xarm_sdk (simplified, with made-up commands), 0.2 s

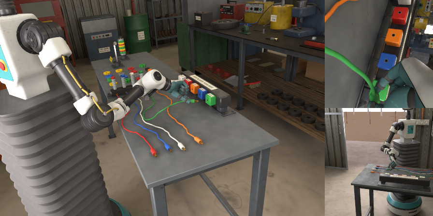R 467 -475 958, 25 -73 -63, 92 39 -8, 5, tips 17 32 124, 19 59 126, 7 45 62, -10 43 56, -22 42 51. Base. Camera -476 -1048 1474, 70 55 -44, 58 -81 -9
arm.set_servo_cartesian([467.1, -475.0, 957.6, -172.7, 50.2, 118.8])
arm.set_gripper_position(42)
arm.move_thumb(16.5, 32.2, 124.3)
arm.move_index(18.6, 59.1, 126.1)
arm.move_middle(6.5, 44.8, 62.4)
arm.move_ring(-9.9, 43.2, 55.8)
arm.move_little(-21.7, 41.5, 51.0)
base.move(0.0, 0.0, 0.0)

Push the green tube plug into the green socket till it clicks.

arm.set_servo_cartesian([463.0, -472.3, 966.8, -171.8, 49.8, 129.0])
arm.set_gripper_position(0)
arm.move_thumb(19.1, 52.4, 117.2)
arm.move_index(18.8, 39.9, 118.0)
arm.move_middle(6.5, 44.3, 63.1)
arm.move_ring(-10.0, 43.5, 55.6)
arm.move_little(-21.4, 41.5, 51.0)
base.move(0.0, 0.1, 0.0)
